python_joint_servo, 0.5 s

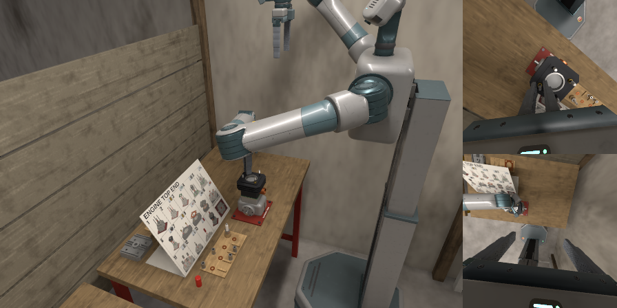R joints 133 24 -90 103 -47 97 -98, 438 -61 705, 0 0 -100, 0 -100 0, 128. L joints 77 35 -98 111 -106 80 -55, 529 139 210, 0 0 -100, -72 69 0, 17. Torso joints 927. Base. Camera 63 1199 977, 39 -77 -50, -90 -42 -6
right.servo_j([2.328, 0.423, -1.579, 1.803, -0.825, 1.696, -1.715])
right.gripper.move(0.128)
left.servo_j([1.346, 0.603, -1.705, 1.942, -1.846, 1.402, -0.959])
left.gripper.move(0.017)
torso.move(0.927)
base.move(0.000, 0.000, 0.000)

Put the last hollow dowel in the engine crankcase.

left.servo_j([1.359, 0.607, -1.697, 1.951, -1.830, 1.413, -0.959])
